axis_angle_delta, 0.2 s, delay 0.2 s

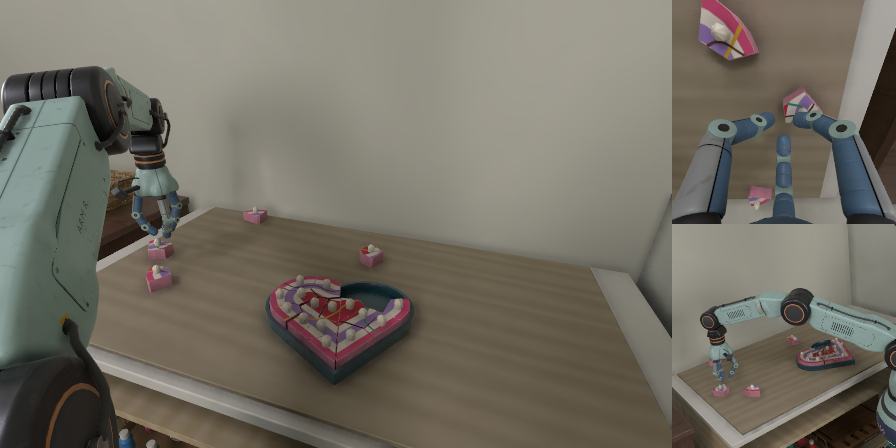R 515 -411 82, 0 -1 -100, 97 -25 0, 25, tips 0 -21 146, 18 10 146, -18 10 147. Base. Camera -280 -14 452, 55 -73 -40, -79 -61 2

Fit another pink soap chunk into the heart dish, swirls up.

position: 3.1 0.6 -1.0; rotation: -0.01 -1.00 0.00 0.7; thumb: 0.0 0.1 0.0; index: 0.1 0.0 0.1; middle: -0.1 0.0 0.0
base: 0.0 0.0 0.0
